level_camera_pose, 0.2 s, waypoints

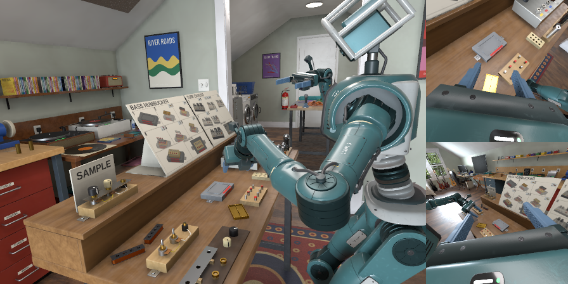R 315 44 1194, -89 13 -43, -45 -13 88, 110. L 64 300 878, -15 68 72, 98 2 19, 67. Base. Camera 458, -1 23 97, 100 5 0
R579511549411513457455487588110 L516575470485568572598502519067 B500500500

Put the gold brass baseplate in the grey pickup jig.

L516597468488575565599501517067
